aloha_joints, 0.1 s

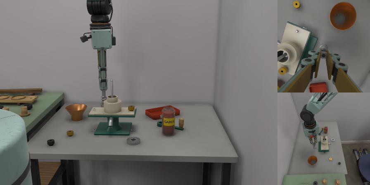R joints 54 54 85 0 41 67, 560 -722 177, -1 0 -100, 86 -51 -1, 15. Torso joints 150. Base. Camera -550 45 512, 72 -64 -27, -66 -75 -1
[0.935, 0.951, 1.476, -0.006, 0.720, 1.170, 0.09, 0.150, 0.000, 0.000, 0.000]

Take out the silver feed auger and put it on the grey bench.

[0.932, 0.981, 1.469, -0.004, 0.688, 1.330, 0.00, 0.150, 0.000, 0.000, 0.000]
